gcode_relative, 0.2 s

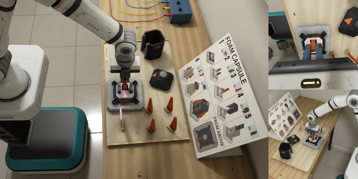R 540 5 117, 0 0 -100, 100 2 0, 13. Base. Camera 531 -489 911, 5 48 -87, 100 -3 4

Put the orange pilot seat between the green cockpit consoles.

G91 G1 X0.2 Y0.1 Z-2.5 A0.0 B0.0 C0.0 S0.8
